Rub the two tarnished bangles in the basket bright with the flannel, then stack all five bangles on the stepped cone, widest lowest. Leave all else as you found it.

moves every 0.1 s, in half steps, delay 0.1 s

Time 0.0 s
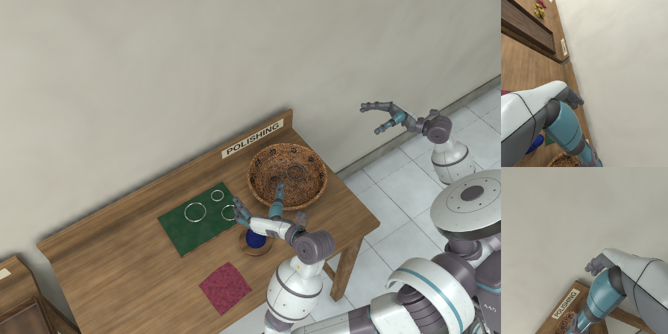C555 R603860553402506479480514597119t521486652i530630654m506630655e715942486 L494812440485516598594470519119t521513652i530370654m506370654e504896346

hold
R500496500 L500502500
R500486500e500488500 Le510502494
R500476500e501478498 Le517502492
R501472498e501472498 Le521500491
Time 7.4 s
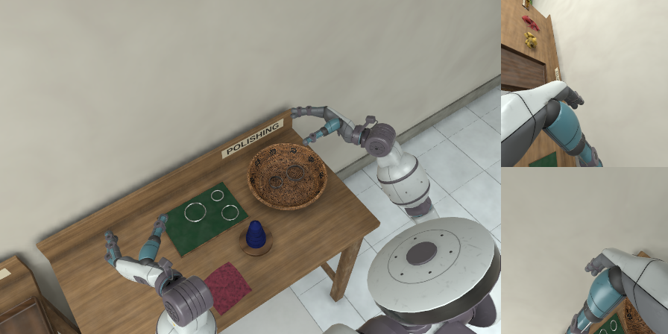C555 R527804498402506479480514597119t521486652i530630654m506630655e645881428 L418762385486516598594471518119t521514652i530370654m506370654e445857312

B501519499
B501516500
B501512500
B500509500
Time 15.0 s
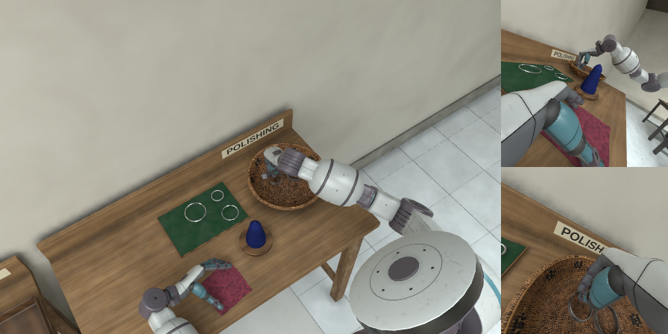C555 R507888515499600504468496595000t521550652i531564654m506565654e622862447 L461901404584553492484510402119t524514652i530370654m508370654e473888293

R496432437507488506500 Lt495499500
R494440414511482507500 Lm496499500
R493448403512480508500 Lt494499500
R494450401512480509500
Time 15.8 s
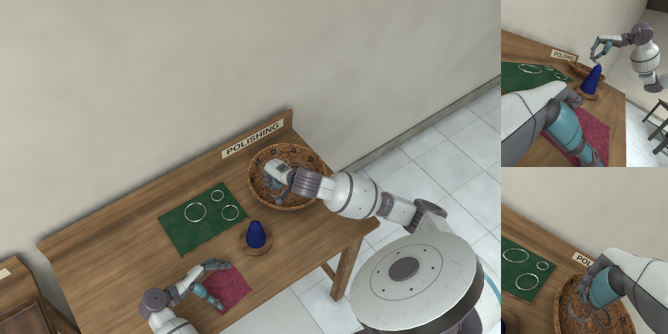C555 R505864483485597518449477583000t521550652i531564654m506565654e633864444 L461901404584553492484510402119t523514652i530370654m506370654e473888293

R486462397511478507500 Lm496499500
R480474397509478506500e496510491 Lt493499500
R474490398507478504500e489514489
R467506400503478503500e479520486
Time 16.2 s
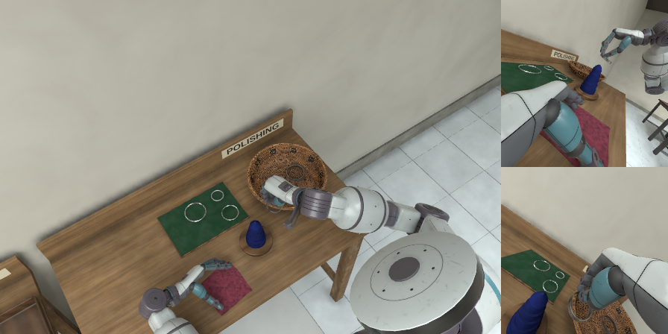C555 R501855458476594524438466570000t521550652i531564654m506565654e633867441 L461901404584553492485510402119t522514652i530370654m506370655e473888293

R458524404500478500500e470526480
R452538410501478498500e466528479 Lt493499500
R450548416499478496500e465526476
R449558420497480495500e464528474 Lt493499500
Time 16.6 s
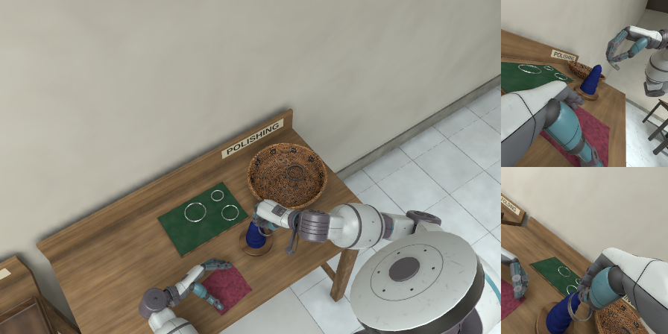C555 R494860440472593522428465560000t521550652i531564654m506565654e628871438 L461901404584553492485510402119t522514652i530370654m506370655e473888293

R448558424495480495500e461526475 Lt492499500
R448558424495480495500e461524475
R446556423497480495500e460522473
R448556424497482495500e460522473
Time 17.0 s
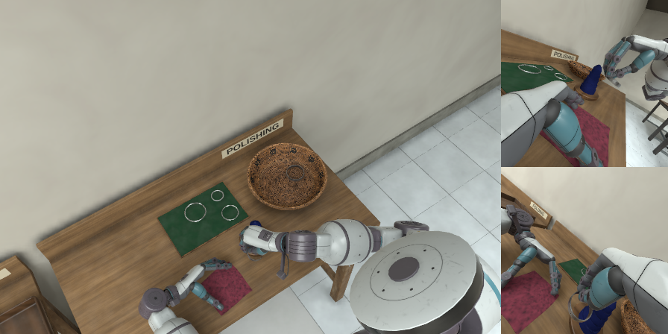C555 R483872422473595516419469549000t521550652i531564654m506565654e620877432 L461901404584553492484510402119t522514652i530370654m506370655e473888293

R450556424497482495500e461520475 Lt492498500m496499499
R453552429497482495500
R461540446497486497500 Lt492498500
R474530464496490499500t506533484i497477488m501489494
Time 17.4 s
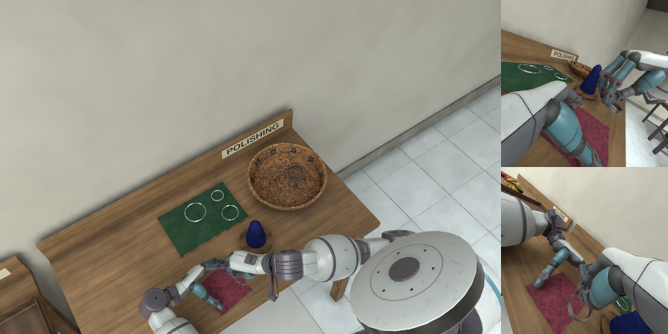C555 R473884406476596512412473538000t521550652i531564654m506565654e611881426 L462901404584553492484510402119t522514652i530370654m506370654e473888293

R488516482498494499500 Lt492498500
R495504495
Lm497499501
hold
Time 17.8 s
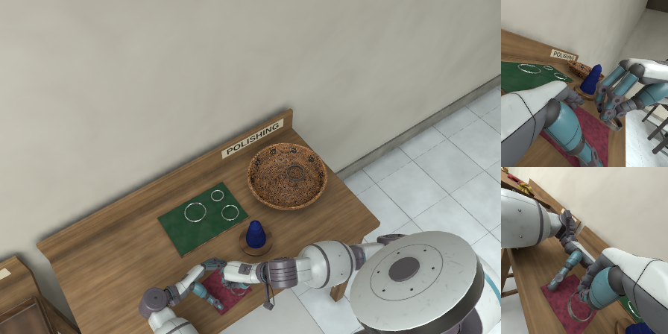C555 R469887400476597510410474534000t522550653i531564654m507565654e608882424 L462901404584553492484510402119t522514652i530370654m505370654e473888293

R499502502
Lt492498500
hold
hold
hold
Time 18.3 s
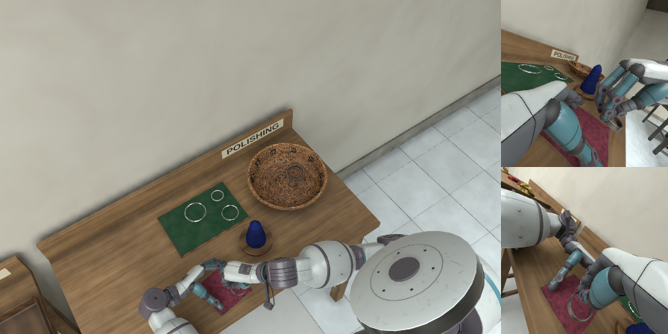C555 R469888400476597510410474534000t522550653i531564654m507565654e608882424 L461901404584553492485510402119t522514652i530370654m506370655e473888293

hold
R497502503
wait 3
R493508502498500493500 L500512500
R484518504493500486500 L499514502
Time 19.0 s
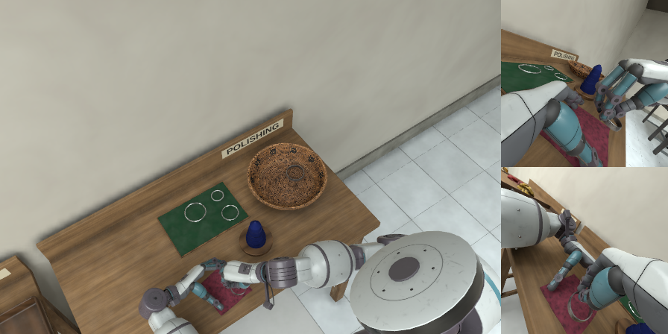C555 R469888401476597510410474535000t522550653i531564654m507565654e608882424 L461901404584553492485510402119t522514652i530370654m506370655e473888293

R478528506491500479500 Lm497499499
R476534506490500477500
R478532504493500479500
R484532504494500484500
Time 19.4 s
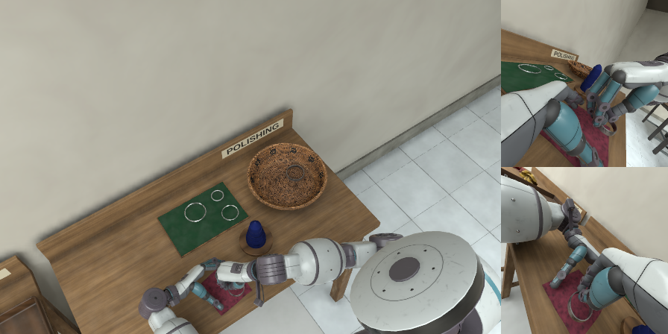C555 R465894401491600503407490536000t522550653i531564654m507565654e598881425 L461901404584553492484509402119t523514652i530370654m507370654e473887293

R491530504e487498503 Lt490497499
R497526503499500498500t505526490i498482492m500491496e499500502 Lm495499500
R499516502t502509497i499494498m500497499e504500499
R498506501t500499500i501500500m500501500 Lt488496500m495500501
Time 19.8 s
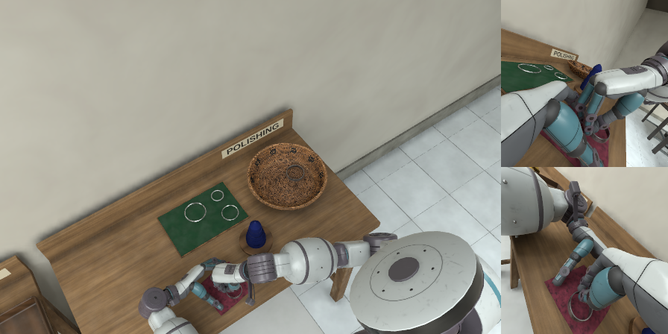C555 R464899401496600501407496536000t522550653i530564654m507564654e596881425 L461901404584553491484509402119t523514651i530370654m507369654e473888293

R498502501i502500499 Lt487496500
Ri501500500m500502500 Lt487495500
Rt500500499i500501500 Lt489496499
Rt500498500i501502500m500503500 Lt489496499m495500500
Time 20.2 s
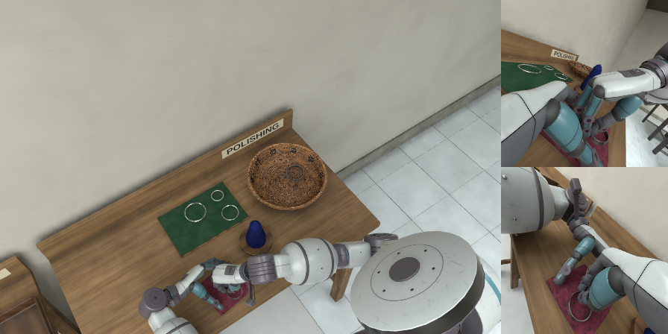C555 R464900401496600501407496536000t521547653i530566654m507566654e596881425 L461901404584553492484509402119t522514652i530370654m506370655e473888293

Rt500493500i501508500m500508500
Rt500491500i500511499m499509500 Lt488494500
Rt500494500i499508500 Lt489494500
Rt500498500 Lt488493500
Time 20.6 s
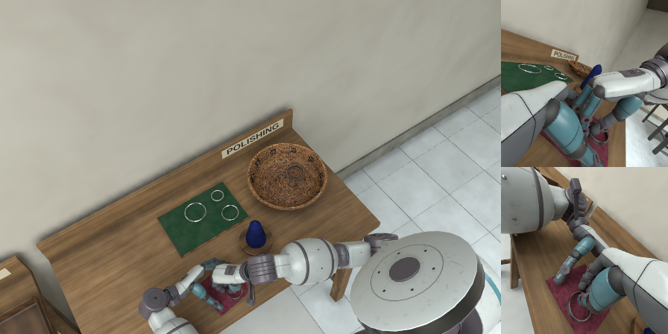C555 R464900401496600501407496536011t521542653i531573654m507573654e596881425 L461901404584553492484509402119t522515651i530370654m506369654e473888293

Lt488492500
hold
Lt487492500
hold
Lt486493500
R498500501 Lt485493500m495501501
R498484501 Lt486493500
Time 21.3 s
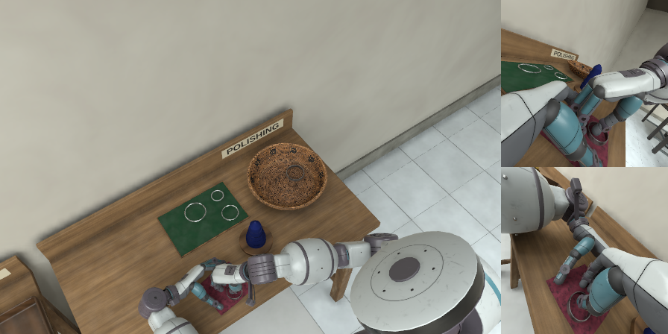C555 R464900401496600501407496536016t521540653i530577654m506576654e596881425 L461901404584553491484509402119t522513651i530370654m506369654e473887293

R499470502 Lt488493500
R506472500501500502500 Lm495501500
R516486494503500505500t500501500i500499500
R528498487502500507500t500505500i500496500m500496500 Lt489494500
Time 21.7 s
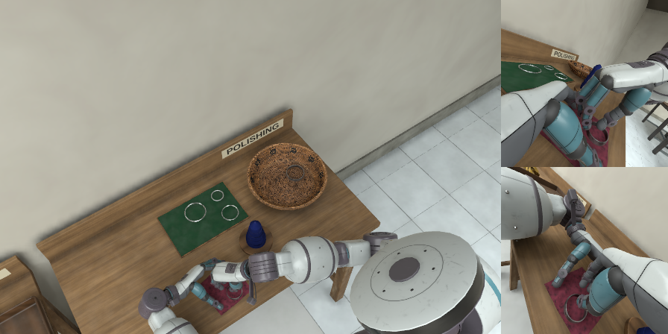C555 R465895401495600502407494536016t521540653i530577654m506576654e596880425 L461901404584553492484509402119t521513652i530370654m506369655e473887293

R534504482502500509500 Lt490494500m495502500
R524512488i500496500
R507518496t500504500i500495500m500496500 Lt491494500
R498522501m500496500 Lt492494500
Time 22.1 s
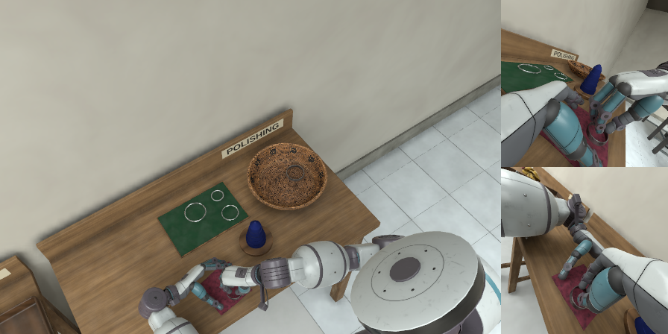C555 R471895398490599504407489536008t521544653i530572654m506572654e604882424 L461901404584553491484509402119t521513651i530370654m506369654e473887293

R498526501t500503500i500495500
R498522501t500503500i500495500m500496500 Lt493494500
R498516501t500503500i500495500m500496500
Rt500503500e501498504 Lt493495500m495502500
